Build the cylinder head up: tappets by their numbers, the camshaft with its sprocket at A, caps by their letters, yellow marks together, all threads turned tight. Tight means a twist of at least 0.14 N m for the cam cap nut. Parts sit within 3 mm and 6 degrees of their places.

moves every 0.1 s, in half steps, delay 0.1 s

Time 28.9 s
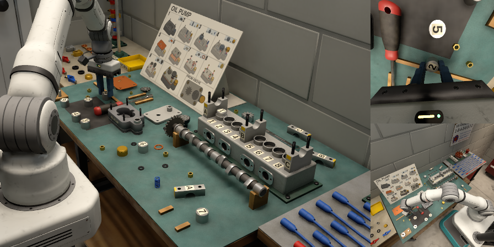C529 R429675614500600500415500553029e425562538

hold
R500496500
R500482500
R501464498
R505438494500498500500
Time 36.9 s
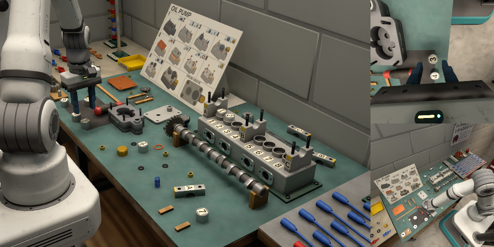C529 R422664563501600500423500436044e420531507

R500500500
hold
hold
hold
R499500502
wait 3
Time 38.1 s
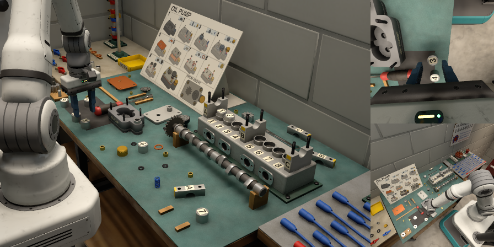C529 R422668563501600500423500436044e420532509

R499538497
R498526499500500500476
R500514500
hold
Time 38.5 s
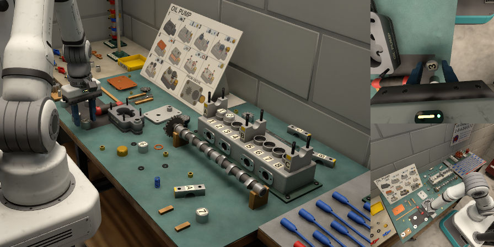C529 R421675563501600500423500436042e420536515

hold
hold
hold
R500496500
R500484500
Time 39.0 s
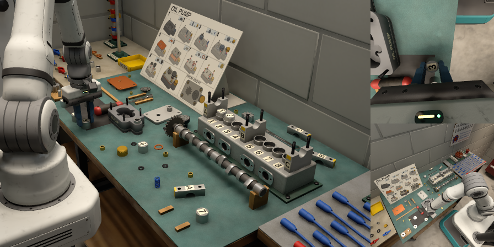C529 R421675563501600500423500436029e420537515

R501466498
R505440498
R511420497
R525410495
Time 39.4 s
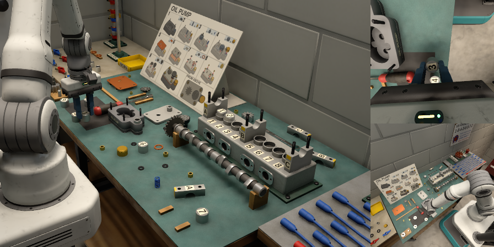C529 R422667563500600500423500436029e421533510

R541412490
R566424485499502502500
R584438480
R602460476500504500500
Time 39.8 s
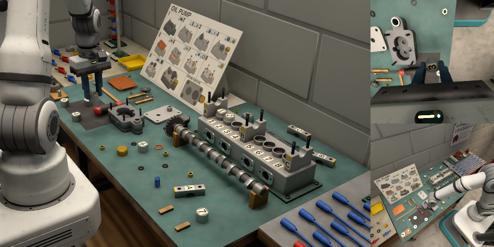C529 R433649560499600500423500437029e424525496

R612478474
R617490473
R620496472498502499500
R623500471
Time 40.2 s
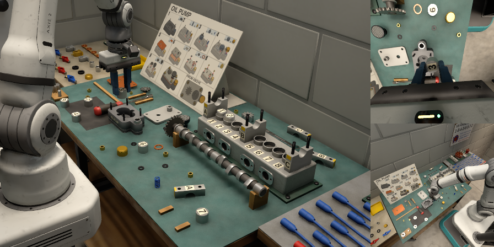C529 R456645555499600500422500438029e431523490

R623502471501504498500
R625500472
R623500471
R625500472498502499500
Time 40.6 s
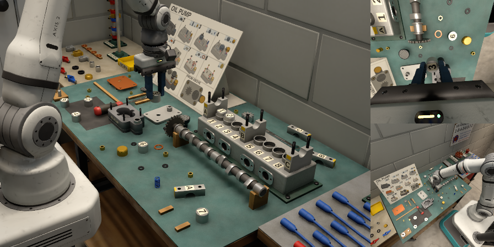C529 R481645549499600501420500440029e441525489

R624500474
R622500473501504498500
R623502471
R623500471
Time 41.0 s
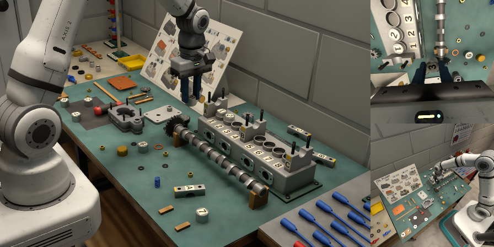C529 R507644543499600501419500441029e453529490

R624500474500502500500
R615504474
R602512476498504499500
R566522485499502497500
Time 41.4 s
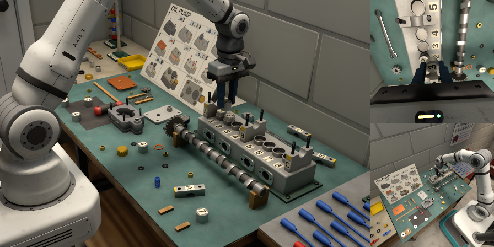C529 R531645538499600501418500442029e467536490

R530528495
R504520500
hold
hold
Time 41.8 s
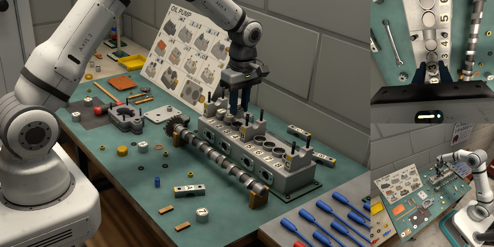C529 R538650536500600501418500443029e474540491

hold
hold
hold
R500498500
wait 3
R500510500
R497522501
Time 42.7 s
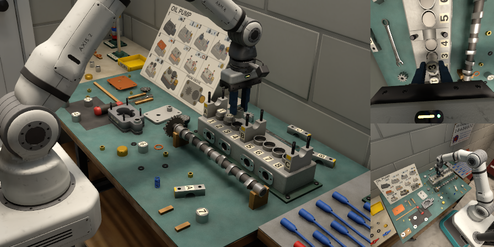C529 R538649537500600501418501443029e473540491

R497530501498500499500
R500528500
R500524500
R501520498
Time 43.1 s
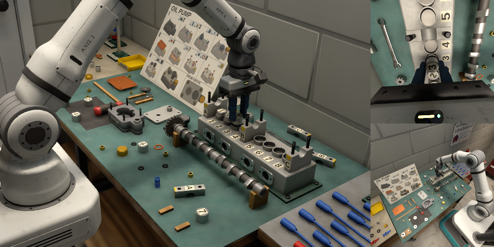C529 R538655537501600500418500443029e475542493

R498518499
R500516500
R500510500
hold
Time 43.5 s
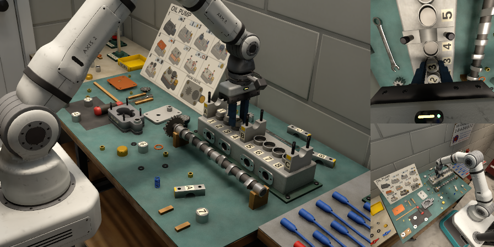C529 R538659537501600500418500443029e476544494

hold
R500502500500500500512
hold
hold
hold
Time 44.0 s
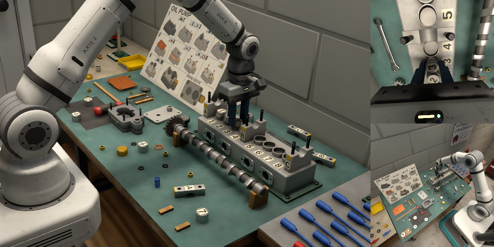C529 R538659537501600500418501443035e477544494

R498500499
hold
R500488500
R500474500
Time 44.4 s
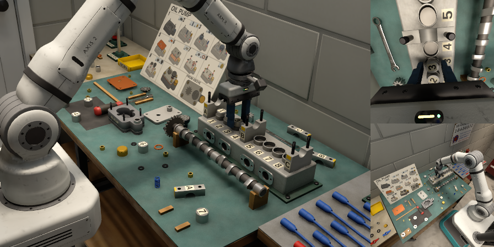C529 R538659537501600500418501443041e477544494

R495448502
R485422503
R466412509500498500500
R439420518
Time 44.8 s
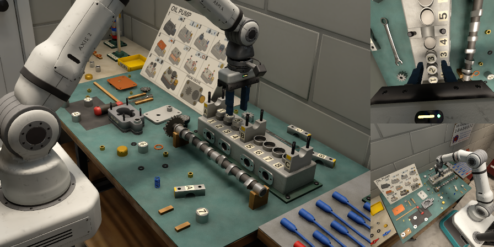C529 R536647537501600500418501443041e472540491

R412446527500498500503
R391476534500498500500
R378500536499496502500
R374514539
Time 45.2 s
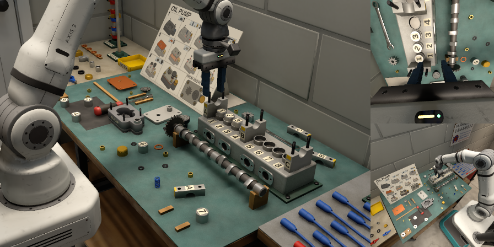C529 R516638543501600500419501441041e459531489

R373518538500496500500
R373520538
R373520538502496501500
R374520539501496503500
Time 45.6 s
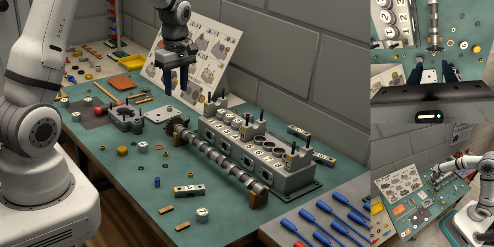C529 R490642551502600500421501439044e447527490

R374520539
R373520538499498502500
R373520538499496502500
R373520541502496501500
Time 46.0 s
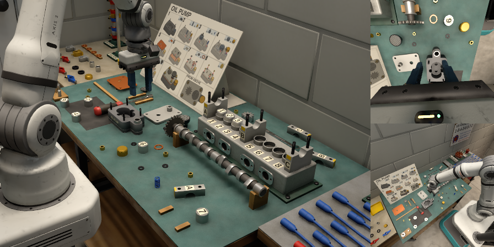C529 R463646558501600500422500437044e437526493

R373520541502496501500
R373520541
R373520541501496503500
R373520541
